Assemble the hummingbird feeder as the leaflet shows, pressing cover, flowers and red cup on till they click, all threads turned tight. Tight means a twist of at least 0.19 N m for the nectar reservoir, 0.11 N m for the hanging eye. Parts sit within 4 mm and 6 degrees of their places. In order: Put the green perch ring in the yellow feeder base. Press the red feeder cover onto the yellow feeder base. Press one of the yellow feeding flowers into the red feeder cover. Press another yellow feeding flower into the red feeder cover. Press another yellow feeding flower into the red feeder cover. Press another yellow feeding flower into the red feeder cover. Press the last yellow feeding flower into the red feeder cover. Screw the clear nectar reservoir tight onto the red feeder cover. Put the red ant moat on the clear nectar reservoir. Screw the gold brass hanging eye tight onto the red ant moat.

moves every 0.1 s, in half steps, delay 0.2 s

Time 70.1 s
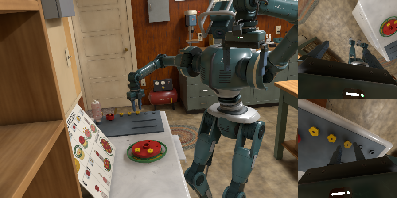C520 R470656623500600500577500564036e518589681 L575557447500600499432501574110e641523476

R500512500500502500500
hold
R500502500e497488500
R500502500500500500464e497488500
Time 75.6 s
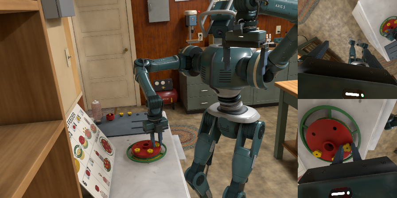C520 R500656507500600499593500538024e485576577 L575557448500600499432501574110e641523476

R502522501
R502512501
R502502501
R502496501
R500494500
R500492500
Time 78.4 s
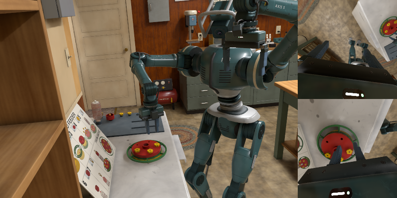C520 R494643524500600500591500542036e479567596 L575557447500600499432501574110e641523476

R462498605500492500500e494502608
R461498603501492498500
R459500605503492500500
R461502606503492500500
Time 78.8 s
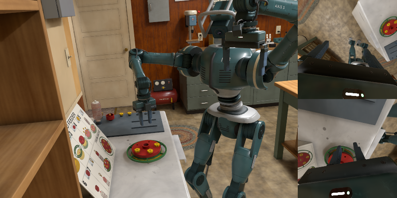C520 R486643544500600499588501547036e477567614 L575557447500600499432501574110e641523476

R462502605500492500500
R461504603500492500500
R461506603503492500500
R461508606503492500500
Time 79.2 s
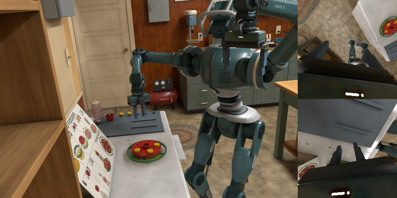C520 R478643567500600499585501552036e481571639 L575557447500600499432501574110e641523476

R462510605502492501500
R461512603502492501500
R461514603500492500500
R461514603500492500500
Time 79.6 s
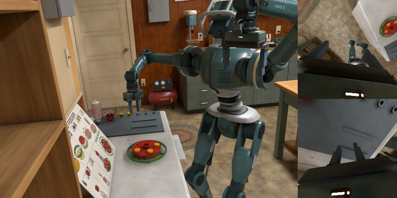C520 R468645593500600500581500558036e495578663 L575557447500600499432501574110e641523476

R463518600503492500500e551524545
R467522593503492500500e544526535
R473526571
R481528550500496500500
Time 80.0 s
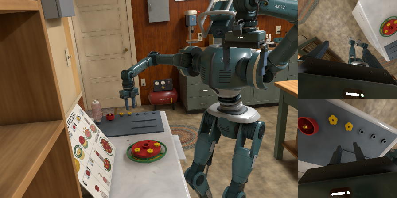C520 R460649615500600500578500563036e506584674 L575557447500600499432501574110e641523476

R491524526502498501500
R498516509
R500508500
R498504499
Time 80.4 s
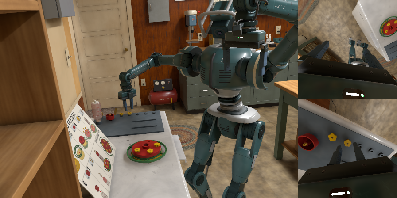C520 R457654622500600500577500564036e509585676 L575557447500600499432501574110e641523476

hold
hold
hold
R501506498
R501514498500498500500
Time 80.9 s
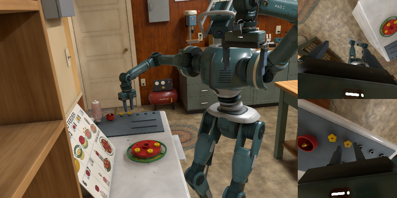C520 R457654622500600500577500564036e508585675 L575557447500600499432501574110e641523476

R502522501
R502526501500498500500
R502520501
R500510500
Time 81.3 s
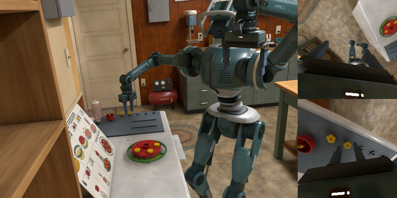C520 R458659622500600500576500565036e508585675 L575557447500600499432501574110e641523476

R499506502
hold
R500502500
R500500500500500500464
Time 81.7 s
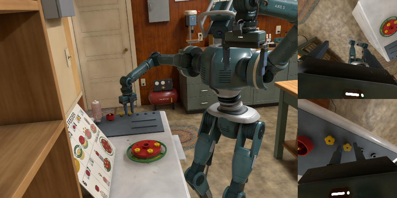C520 R457660622500600500576500565036e507584675 L575557447500600499432501574110e641523476

hold
hold
hold
hold
